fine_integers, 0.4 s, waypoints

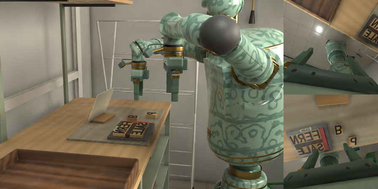R 423 -240 150, 0 -1 -100, -24 -97 1, 80. L 333 185 254, 0 0 -100, 0 -100 0, 110. Camera 485 1246 494, -5 -97 -22, -100 5 0
42325,-23974,14997,31114,-3768,47,7952,33253,18472,25399,31410,3,-9,11000

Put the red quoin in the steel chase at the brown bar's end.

done
